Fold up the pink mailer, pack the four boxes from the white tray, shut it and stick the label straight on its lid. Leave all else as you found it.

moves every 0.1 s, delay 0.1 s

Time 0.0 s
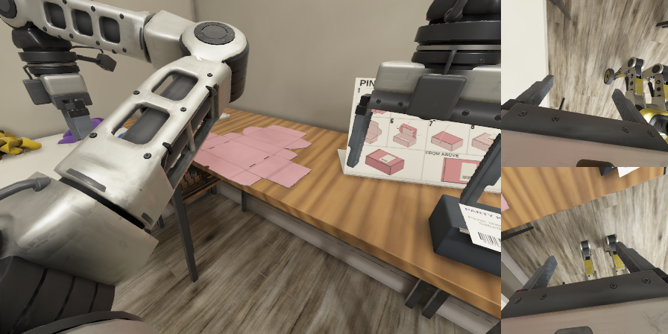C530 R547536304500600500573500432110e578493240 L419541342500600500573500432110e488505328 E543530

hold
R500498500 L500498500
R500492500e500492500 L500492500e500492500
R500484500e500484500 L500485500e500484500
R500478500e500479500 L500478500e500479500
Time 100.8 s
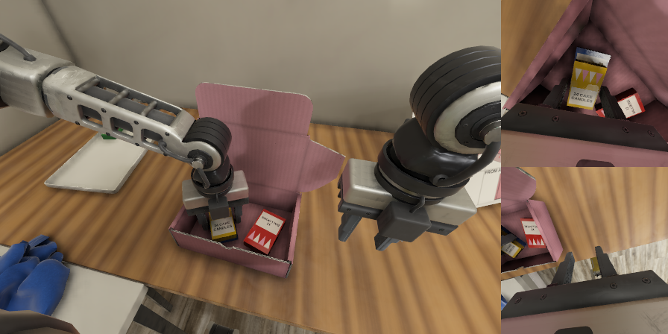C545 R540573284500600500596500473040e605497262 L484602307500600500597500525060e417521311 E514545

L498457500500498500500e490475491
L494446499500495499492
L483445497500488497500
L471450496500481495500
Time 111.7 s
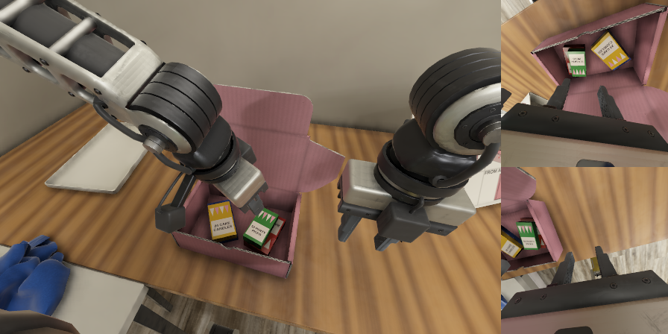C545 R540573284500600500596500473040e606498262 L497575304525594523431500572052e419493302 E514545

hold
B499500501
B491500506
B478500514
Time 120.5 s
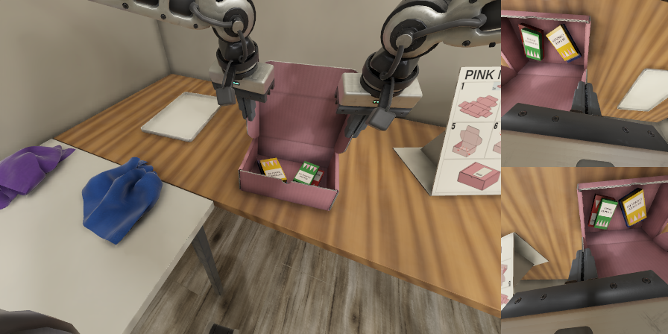C545 R551565338507594533401502515002e592489268 L499565353512594532409498541002e430492306 E514545

R494508494512509500500e500500501 L502508488510487494500e495503501
R494510494513508500500e503505502 L501510487511489494500e496505502
R495511494514506499500e503508504 L500511487512490494500e500504502
R497512493515503498500e502508505 L499512488513493494500
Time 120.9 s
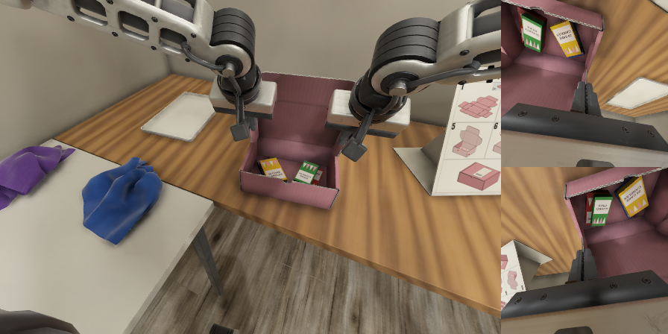C545 R549568336513586549404499528002e592489268 L500568348512586549403501523002e428493306 E514545

R498514493515501497500e503511507 L499513489514495495500e503510507
R499515493516500496500e504518510 L498515490515498496500e502519511
R499515493516499496500 L498515492516500496500e504521511
R500515493515499495500 L497515494515501497500
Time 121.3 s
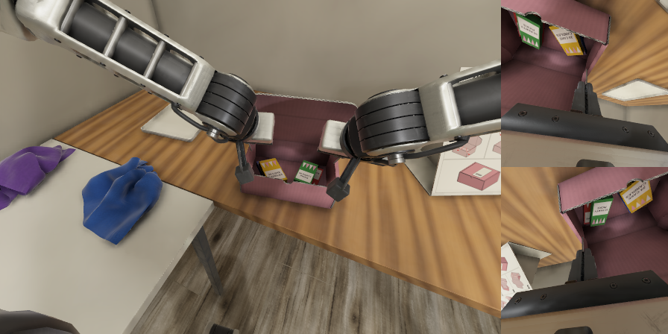C545 R547574333517572567404496529002e593495271 L499574343514572568401504516002e429498309 E514545

R500515494515499495500 L498515495515501497500
R500516496516499495500 L498516496516501497500
R500515496515499495500 L498516496515501498500e520522511
R500512497512499496500 L499513496512501498500e528510506
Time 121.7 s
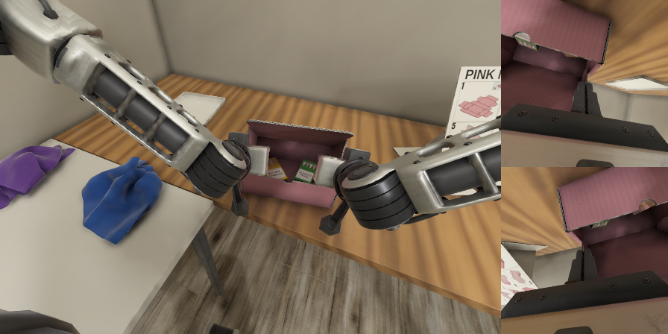C545 R547580330520553582403496525002e590504278 L498580341518553583402504519002e434507314 E514545

R500508498509500497500 L499509497509500498500e529498503
R500504500505500499500 L500505499e520496500
R500501500 L500502500501500500500
hold
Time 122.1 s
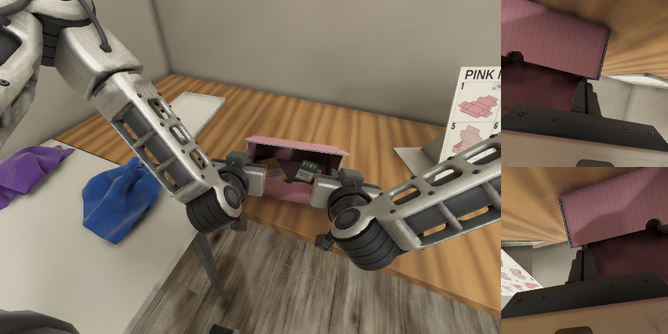C545 R547584329521541589403497524002e586511282 L498584340520541589402503520002e445509315 E514545

L500500500
R500500501500500500516
hold
R500500500
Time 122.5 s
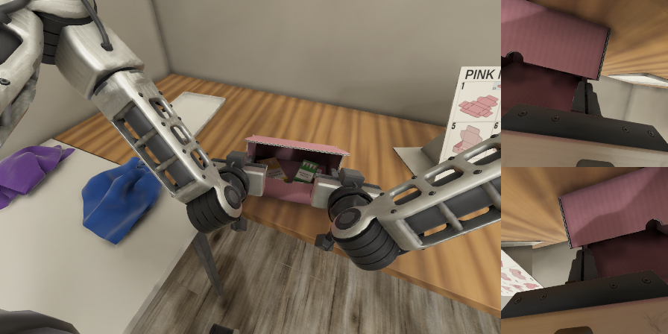C545 R547584329521541589403497524002e587511282 L498584340520541589402503520002e445508315 E514545

hold
R499500499
R498496494496500501500
R498491488492499501500
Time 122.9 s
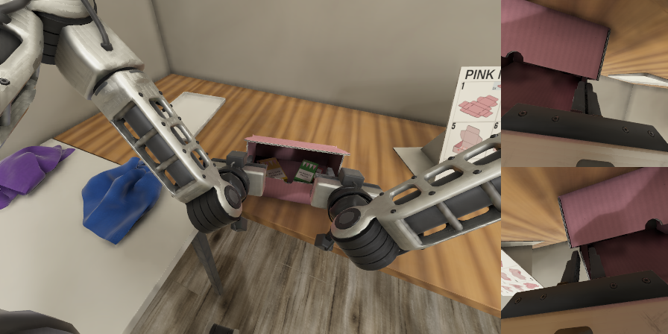C545 R547584329521541589403497524018e587511282 L498584340519541589402503520002e445508315 E514545

R505484486487498502500e517471479
R512480487484498504500e533471466
R519474493483496506500e551483451
R522470499483494508500e556495442
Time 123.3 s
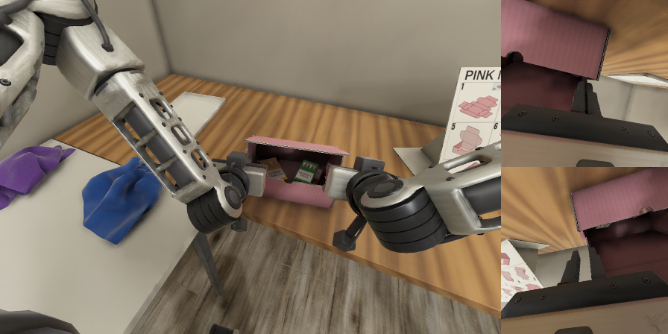C545 R550577323516559579402498522018e595501274 L498584340520541589402503520002e445509315 E514545

R514463502485493509500e539491447
R502461501486493510495e518484461
R488469501486494510500
R479481502485497510496
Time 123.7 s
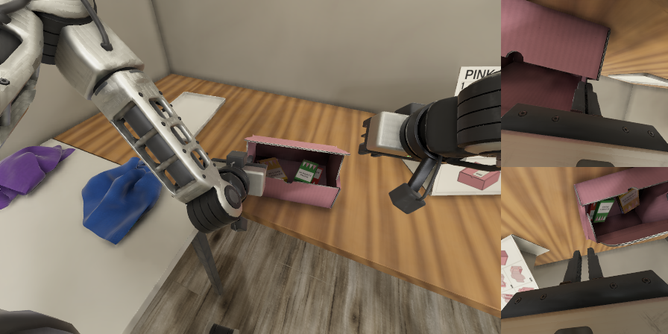C545 R554561324500576565402488514013e611497253 L498584340519541589402503520002e445509315 E514545

R474490502484499510500
R471494502483500510500
R468497502483501510500
R466497503484500510492
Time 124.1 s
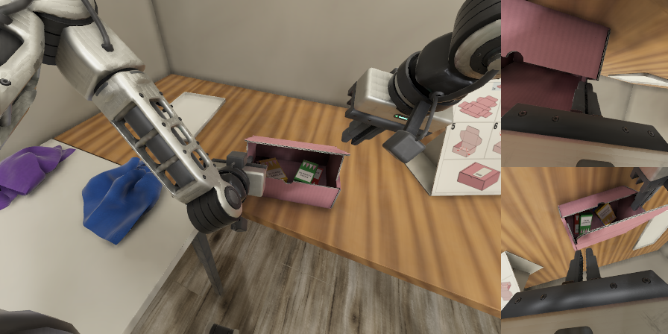C545 R542557325487588545404477516008e607493256 L498584340519541589402502520002e445509315 E514545

R461498505484498510500
R456499507484496510500e473507531
R453500508485495510500
R455501507486496509500
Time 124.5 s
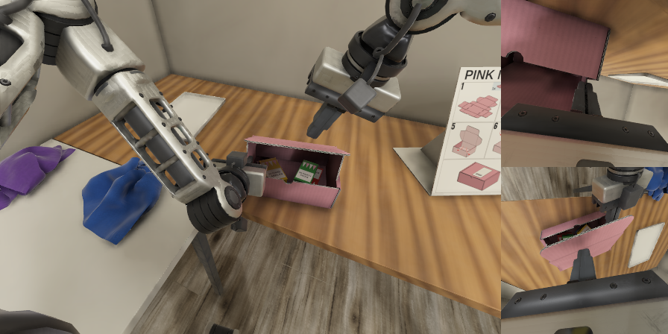C545 R525556327472593523407468520000e597495268 L498584340519541589402502520002e445509315 E514545

R464506503490497507500
R473511499494498504500
R484514495
R492516493
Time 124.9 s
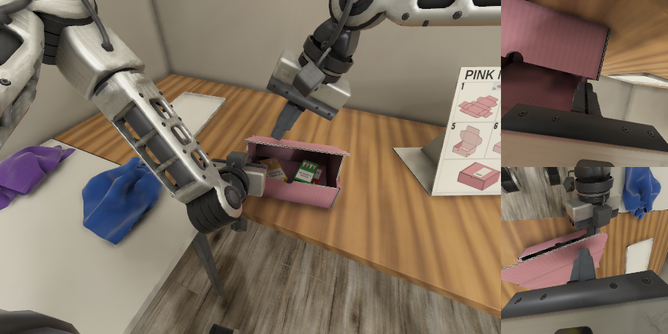C545 R510559328464593509409463520000e587501278 L498584340519541589402503520002e445509315 E514545

R497518493
R498520495
R499519498
R500517499
